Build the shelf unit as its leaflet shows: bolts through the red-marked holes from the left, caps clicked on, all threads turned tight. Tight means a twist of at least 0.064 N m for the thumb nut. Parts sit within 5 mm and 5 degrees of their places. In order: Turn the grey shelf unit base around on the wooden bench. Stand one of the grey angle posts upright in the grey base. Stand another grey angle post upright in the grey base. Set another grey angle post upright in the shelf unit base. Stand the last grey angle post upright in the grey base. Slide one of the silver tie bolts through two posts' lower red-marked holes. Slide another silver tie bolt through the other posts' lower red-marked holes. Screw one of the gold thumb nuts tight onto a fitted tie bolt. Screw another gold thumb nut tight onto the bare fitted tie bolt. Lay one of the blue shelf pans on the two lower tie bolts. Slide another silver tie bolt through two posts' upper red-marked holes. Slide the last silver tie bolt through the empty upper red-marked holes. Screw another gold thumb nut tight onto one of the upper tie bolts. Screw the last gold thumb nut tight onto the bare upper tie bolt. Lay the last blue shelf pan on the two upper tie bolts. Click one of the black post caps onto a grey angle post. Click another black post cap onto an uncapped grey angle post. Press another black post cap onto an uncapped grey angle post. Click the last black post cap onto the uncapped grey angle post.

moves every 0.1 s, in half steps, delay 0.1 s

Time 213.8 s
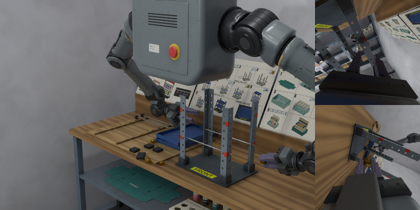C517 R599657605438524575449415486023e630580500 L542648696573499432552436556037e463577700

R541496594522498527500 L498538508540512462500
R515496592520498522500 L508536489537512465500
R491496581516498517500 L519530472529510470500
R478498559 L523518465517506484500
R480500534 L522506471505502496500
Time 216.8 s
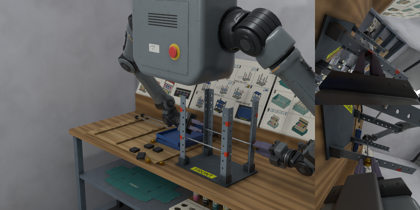C517 R596657633434500575466411471023e626596526 L551657685566501424534410529019e473582700

R496498507
R495500504
R495500504
R495500504
R497500505
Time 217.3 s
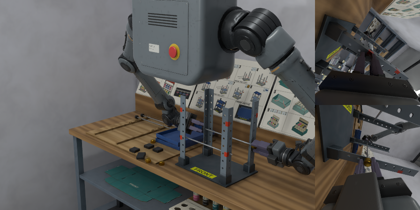C517 R595657635434500575467411470023e626596527 L551656685566501424534410529019e473582700

hold
hold
R497500501469500533500 L505500496529500466500
R497500501439500569500 L505500496561500431500
R496500503430500581500 L505498496570500419500
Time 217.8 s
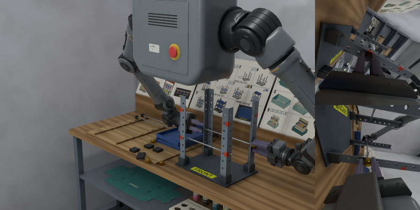C517 R595657635434500575491401492023e624598527 L551657685566501425509401507019e472581700

R498500504428500582500 L505500496571500417500
R498500504426500581500 L505500496572502418500
R496500503428500582500 L503500495572502418500
R498500504428500582500 L505500496571500417500
R498500504428500582500 L503500495571500417500
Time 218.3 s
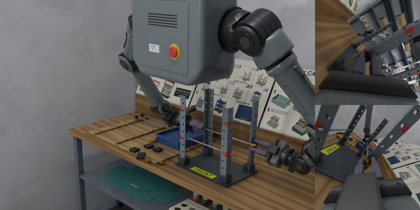C517 R594657635434500575555431548023e620602527 L551656685565501424445431452019e473581700

R496500503428500582500 L503500495571500417500
R496500503428500582500 L505500496571502417500
R499500502428500582500 L505500496572502416500
R498500504428500582500 L503500495572500416500
R498500504428498582500 L503500495571500417500
